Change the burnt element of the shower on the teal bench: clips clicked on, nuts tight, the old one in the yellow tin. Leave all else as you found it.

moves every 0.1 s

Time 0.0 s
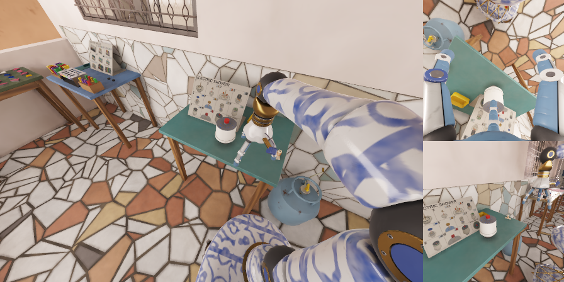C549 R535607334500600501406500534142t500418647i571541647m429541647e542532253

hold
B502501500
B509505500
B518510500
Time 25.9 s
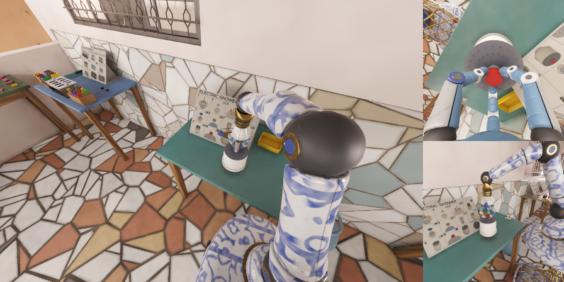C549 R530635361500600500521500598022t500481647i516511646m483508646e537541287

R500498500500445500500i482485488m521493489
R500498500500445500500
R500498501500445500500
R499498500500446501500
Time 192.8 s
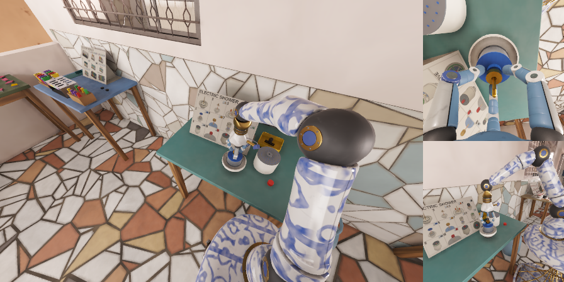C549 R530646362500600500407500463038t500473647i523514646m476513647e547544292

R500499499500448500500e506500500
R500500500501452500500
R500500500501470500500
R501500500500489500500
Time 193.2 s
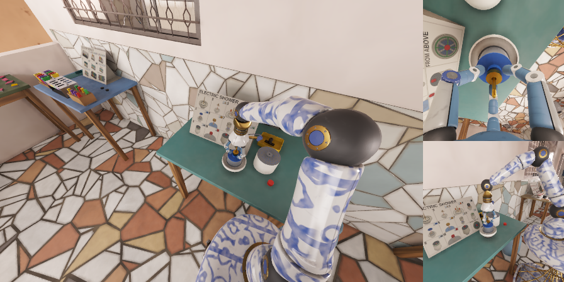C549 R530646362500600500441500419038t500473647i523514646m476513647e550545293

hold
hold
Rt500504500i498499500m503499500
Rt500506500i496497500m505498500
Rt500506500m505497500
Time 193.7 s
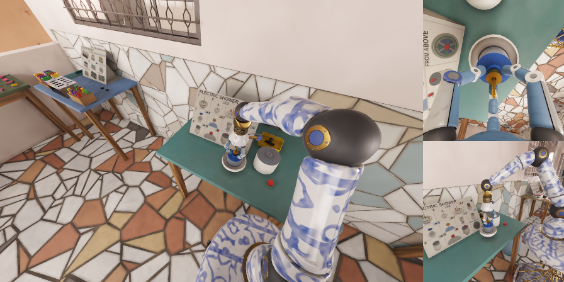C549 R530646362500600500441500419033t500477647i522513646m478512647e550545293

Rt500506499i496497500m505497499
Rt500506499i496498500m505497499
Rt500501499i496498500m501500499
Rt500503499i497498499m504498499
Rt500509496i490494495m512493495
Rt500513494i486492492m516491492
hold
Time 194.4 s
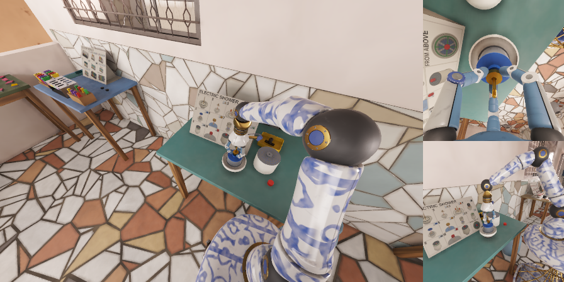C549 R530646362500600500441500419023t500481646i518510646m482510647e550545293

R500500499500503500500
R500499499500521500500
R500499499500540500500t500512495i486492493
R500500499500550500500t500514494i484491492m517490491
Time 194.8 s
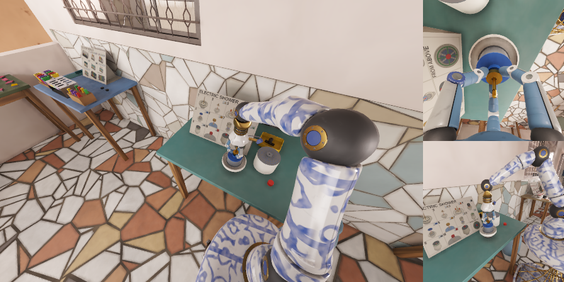C549 R530646362500600500419500441023t500481646i518510646m483510646e548544292

R500500499500552500500t500515493i482490490m519489489
R500500500500552500500t500516492i481490489m520489489
R499500500500551500500
R499500500499551500500m519489489
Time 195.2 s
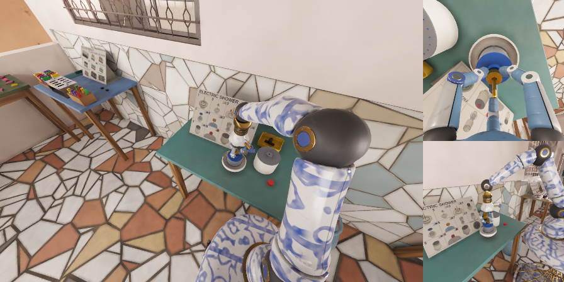C549 R530646362500600500401500514022t500482646i518509646m483509646e544544292

R499500500499551500500
R499500500500552500500
R499500500500552500500
R499500500500552500500
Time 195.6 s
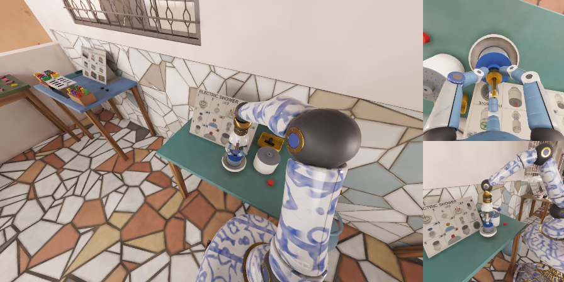C549 R530646362500600500439500579022t500482646i518509646m483509646e540544291

R499500500500552500500
R499500501500552499500
R500500501500551499500
R500500501500552500500
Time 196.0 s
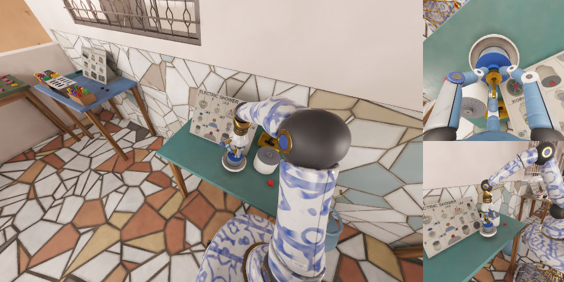C549 R530646362500600500511500599022t500481646i517509646m483509646e537544291

R500500501500552500500
R500500501500552500500
R500500501500552499500
R500500501500552499500
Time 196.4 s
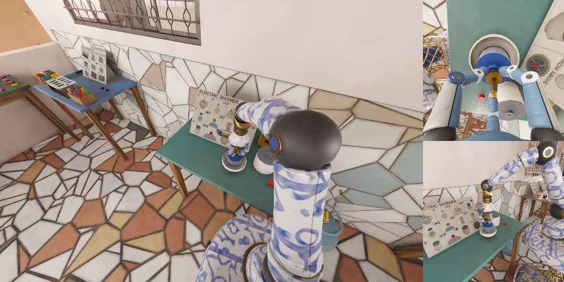C549 R530646362500600500578500563022t500481646i517509646m483509646e533544291

R500500501500551500500
R501500500500551500500
R501500500500551499500
R501500500500552499500
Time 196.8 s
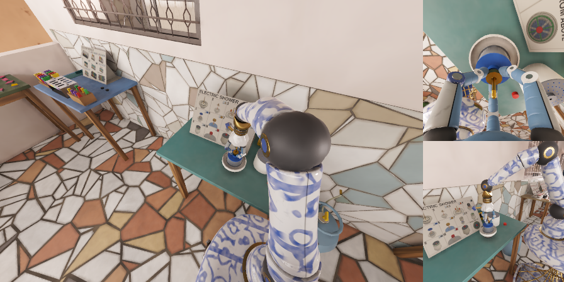C549 R530646362500600500600500492022t500482646i517509646m483509646e529544290

R501500500500552499500
R501501500500553499500e486503499
R501501500500549499500
R501500500500530500500
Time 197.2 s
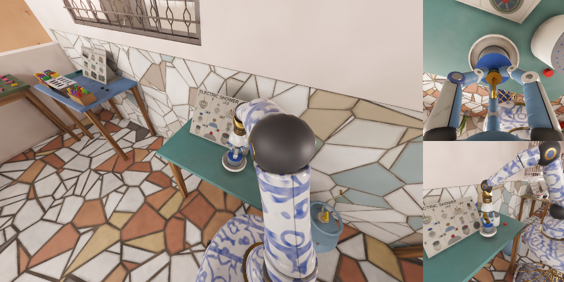C549 R530646362500600500567500426022t500482646i517509646m483509646e524545290

R501500499500511500500
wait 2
Rt500512494i486492492m515492492
Rt500504498i495497498m505497498
Rt500499500i501500500m499500500
Rt500499500i501501500m499501500
Rt500499500i501501500m499501500
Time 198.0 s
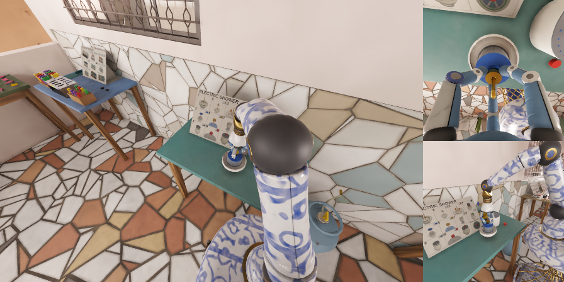C549 R530646362500600500559500420027t500479647i519510646m481509646e524545290

Rt500499500i502502500m499502500
Rt500495500i504503500m496503500
Rt500494499m496503500
hold
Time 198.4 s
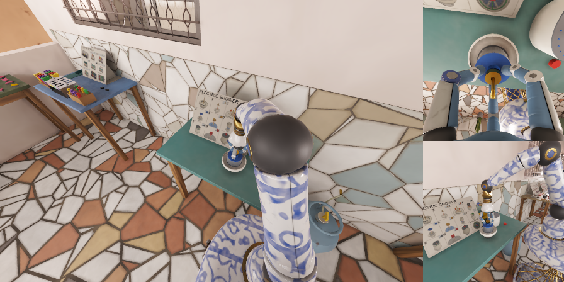C549 R530646362500600500560500420036t500473646i523512646m478512647e524545290

Rt500499500
Rm499501500
hold
R500499500500496500500
R500499500500479500500i500501500
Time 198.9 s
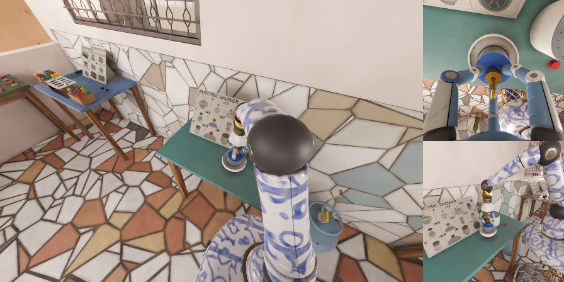C549 R530646362500600500564500423037t500473647i523513646m476513647e524545290

R500500500500460500500
R501500500500450500500
R501500500500449501500
R500499500500448501500
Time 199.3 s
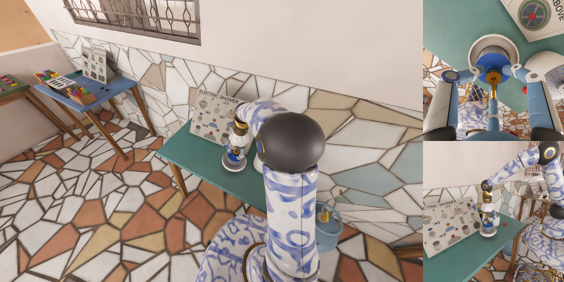C549 R530646362500600500599500485038t500473647i523514646m476513647e528544290

R500499500500449500500
R500499500500448500500
R500500500500448501500
R501500500500449501500
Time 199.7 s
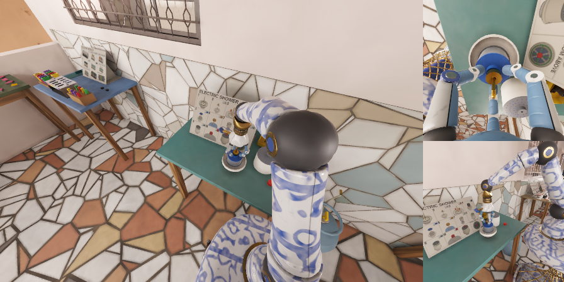C549 R530646362500600500581500559038t500473647i523514646m476513647e532544290

R501500500500448500500
R500500500500448500500
R500500500500448500500
R500500500500449501500
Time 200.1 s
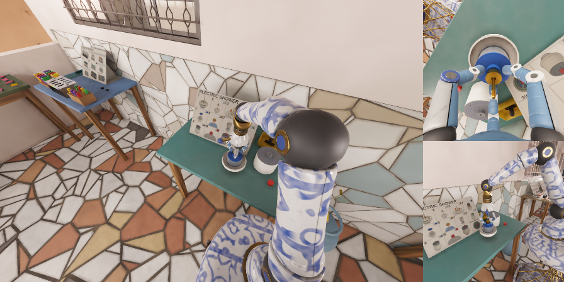C549 R530646362500600500517500599038t500473647i523514646m476513647e536544291

R500499500500449501500
R500499501500448500500
R500500500500449500500
R500500500500449500500
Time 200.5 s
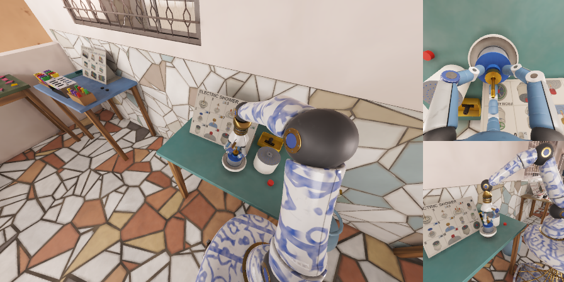C549 R530646362500600500443500582038t500473647i523514646m476513647e540544291

R501500500500449500500
R500500500500448500500
R500500500500448500500
R501500500500449500500
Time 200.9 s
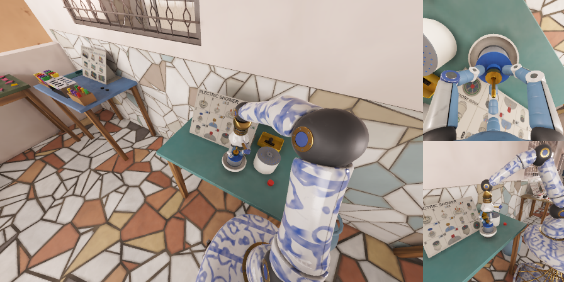C549 R530646362500600500402500520038t500473647i523514646m476513647e544544292

R500500500500449501500
R500499500500448501500
R501499500500449500500e506500501
R500500499500449500500
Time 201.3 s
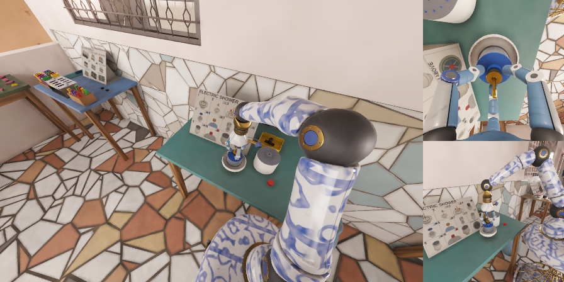C549 R530646362500600500416500446038t500473647i523514646m476513647e548545293

R500500500500452500500
R500500500500470500500
hold
hold
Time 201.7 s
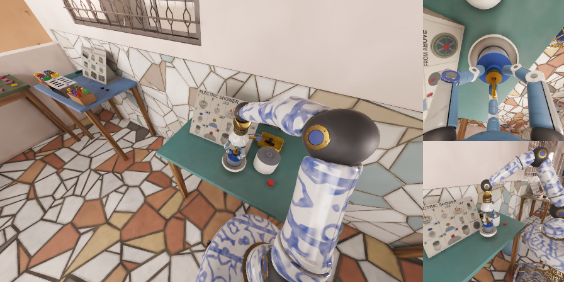C549 R530646362500600500441500419038t500473647i523514646m476513647e550545293

hold
R501500500500500500500t500503500i499499500m503499500
Rt500505500i497498500m504498500
Rt500505500m504498500
R500499500t500505500i497498500m504498500
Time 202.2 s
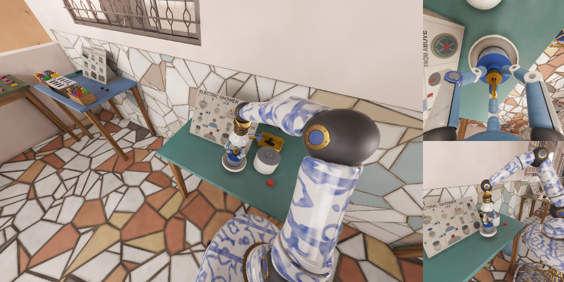C549 R530646362500600500441500419030t500478647i521512646m480512647e550545293

Rt500505500i497498500m504498500
Rt500505500i497498500m505497500
Rt500500499i496498501m500500499
Rt500506497i494496497m508495496
Rt500512494i486492492m515491491
Rm516491492
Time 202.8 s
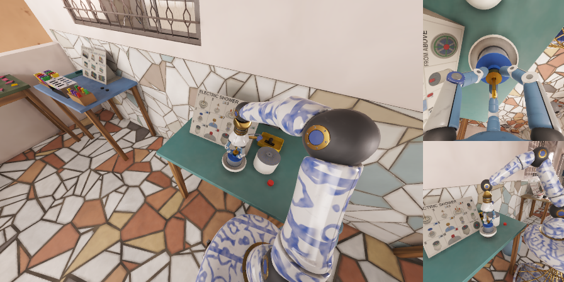C549 R530646362500600500441500419024t500481646i518510646m482511646e550545293

R500500500500503500500m514491493
R500500500500521500500
R500499500500541500500
R500500500500550500500t500511495i486492493m514490492
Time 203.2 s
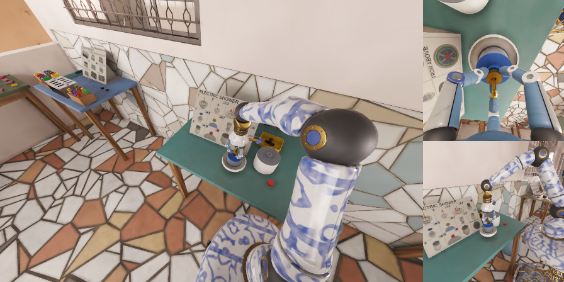C549 R530646362500600500419500441023t500482646i518510646m483511646e548545293

R500500500500552500500t500513494i484491491m516489491
R500500500500551500500t500515493i482490490m517487490
R500500500500552500500i481490489m518487489
R500500500500552500500
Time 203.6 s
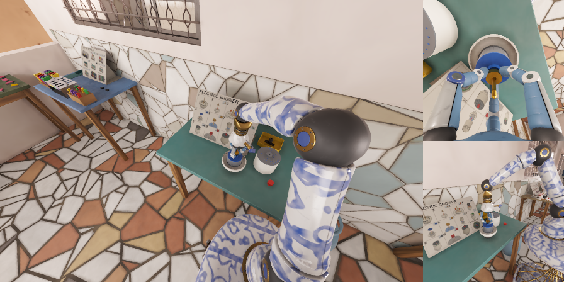C549 R530646362500600500401500514023t500482646i518510646m484511646e544544292

R500500500500552499500
R500500500499551500500
R500500500500552500500
R500500500500552500500
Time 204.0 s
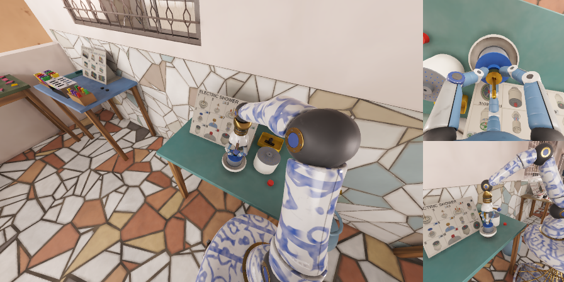C549 R530646362500600500439500579023t500482646i518510646m484511646e540544291

R500500500500551500500m517486490
R500500501500552500500
R500500500500552500500
R500500500500551500500
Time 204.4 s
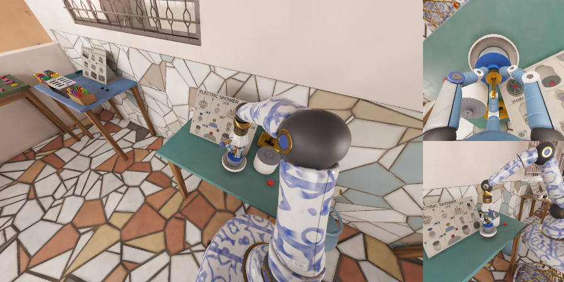C549 R530646362500600500511500599023t500481646i518510645m483510646e537544291

R500500500500552500500
R500500500500552500500
R500500500500551499500
R500500500500552499500
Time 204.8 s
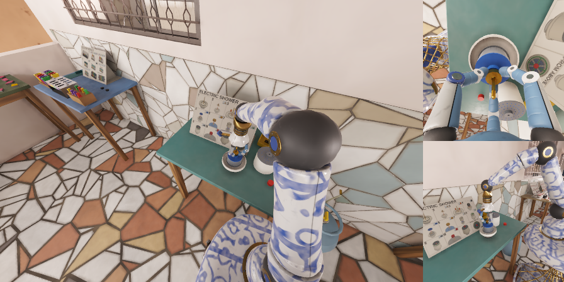C549 R530646362500600500577500564023t500481646i517510645m483510646e533544291

R500500500500552500500
R501500500500551500500
R500500500500552500500
R500501500500552499500
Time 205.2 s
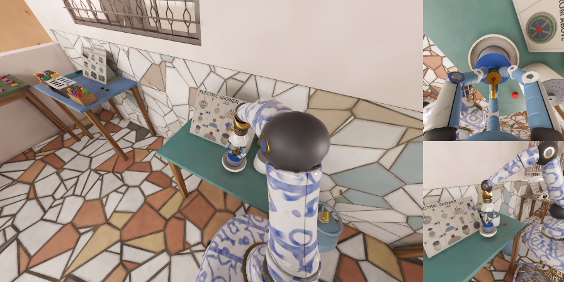C549 R530646362500600500600500492023t500482646i517510645m483510646e529544290

R500501500500552499500
R500500500500551500500e486503499
R500501500500548500500
R500501500500531499500t500516492i483489490m517486489
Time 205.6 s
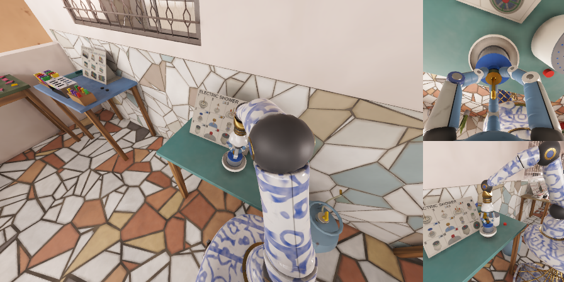C549 R530646362499600500567501426023t500482646i517510645m483510646e524545290

hold
R500500500500501500500
hold
Rt500512495i487492493m513489493
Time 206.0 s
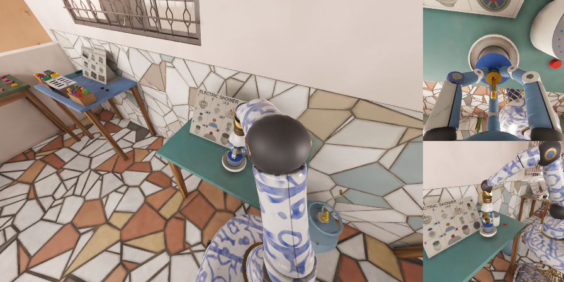C549 R530646362500600500560500420023t500482646i517510645m483510646e523545290

Rt500504498i495497498m504496498
Rt500499500i501500500m499500500
Rt500499500i501501500m499501500
Rt500498500i501501500m499501500
Rt500498500i501501500m498501500
Rt500495500i504502500m496502500
Rt500495500i504503500
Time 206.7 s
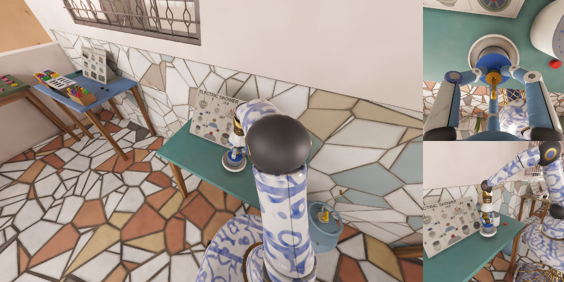C549 R530646362500600500560500420031t500477646i521512646m480512646e523545290

hold
Rt500498500i501501501
Rm499500500
hold
R500499500500497500500
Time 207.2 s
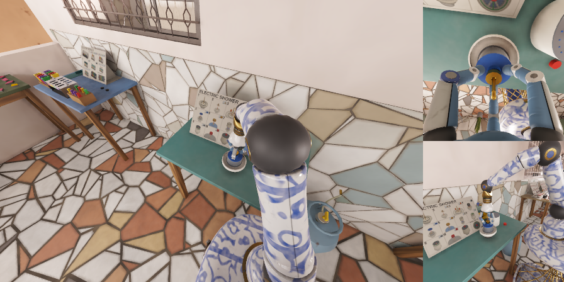C549 R530646362500600500560500420038t500473646i523514647m477513647e523545290

R500499499500479500500
R501500499500459500500
R501500500500450500500
R500500500500449500500
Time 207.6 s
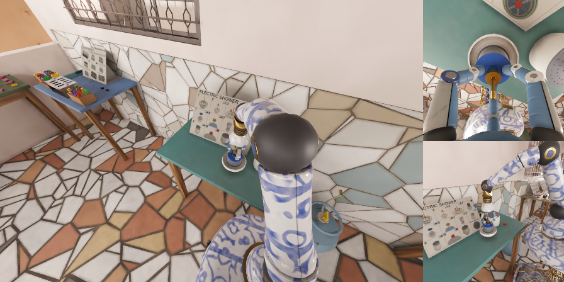C549 R530646362500600500591500458038t500473646i523514647m477513647e526545290

R500500500500448501500
R500499500500448501500
R500499500500448500500
R500500500500449500500
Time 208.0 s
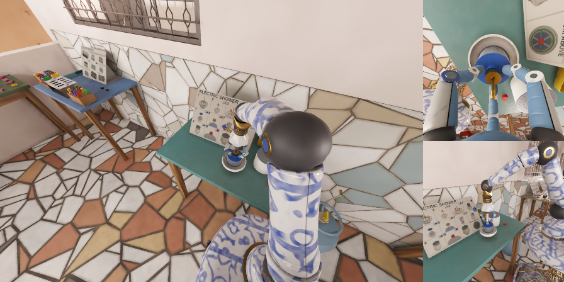C549 R530646362500600500594500534038t500473646i523514647m477513647e531544290

R500500500500449501500
R500500500500448501500
R500500500500449500500
R500500500500449500500
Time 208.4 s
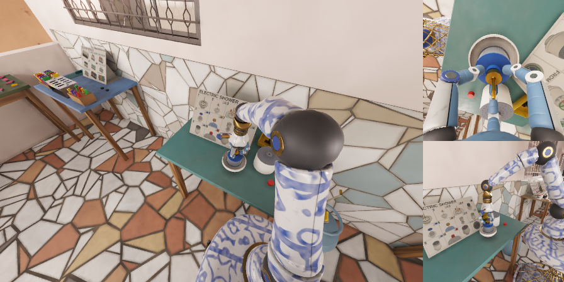C549 R530646362500600500545500589038t500473646i523514647m477513647e535544291

R500499500500448501500
R501499500500449501500
R501500500500449500500
R500500500500449500500
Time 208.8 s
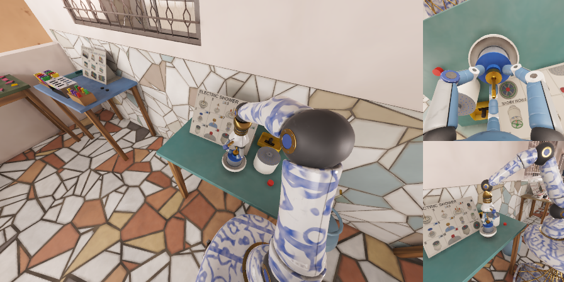C549 R530646362500600500469500595038t500473646i523514647m477513647e539544291

R500500500500449500500
R500500500500448500500
R500500500500448500500
R500500500500448500500
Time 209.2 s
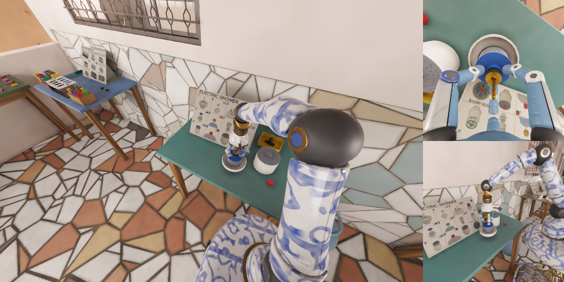C549 R530646362500600500412500547038t500473646i523514647m477513647e543544292

R501499500500448501500
R500499500500449501500
R500500500500449500500
R500500500500448500500
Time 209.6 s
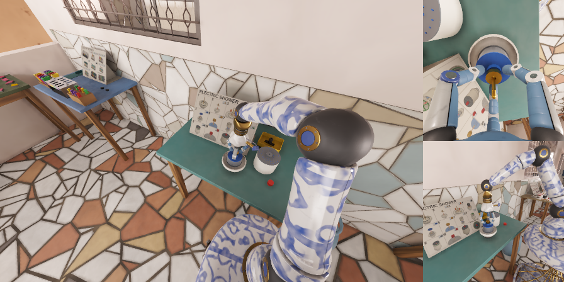C549 R530646362500600500404500471038t500473646i523514647m477513647e547545293

R501500500500449500500
R501500500500452500500
R500500500500470500500
R500499500501489500500
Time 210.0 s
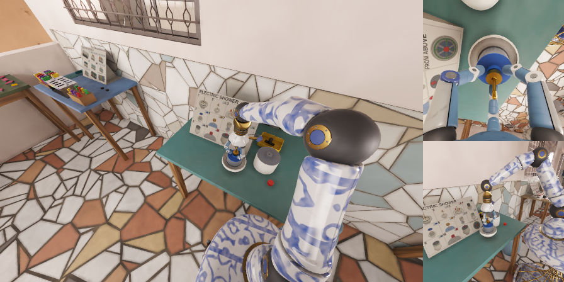C549 R530646362500600499440500420038t500473646i523514647m477513647e551545293

hold
R500500500500500500500
R500500500
hold
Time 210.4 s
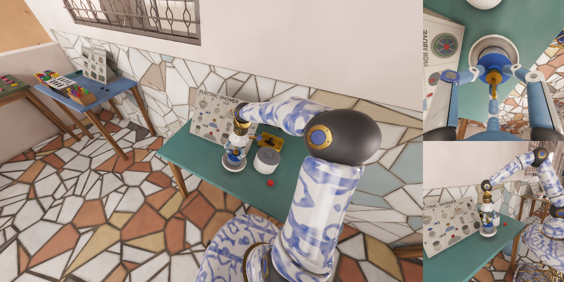C549 R530646362500600500441500419038t500473646i523514647m477513647e551545293

Rt500502500i497498500m502499500
Rt500505500i496497500m504498500
Ri495497500
Rt500505500i495497500m504497500
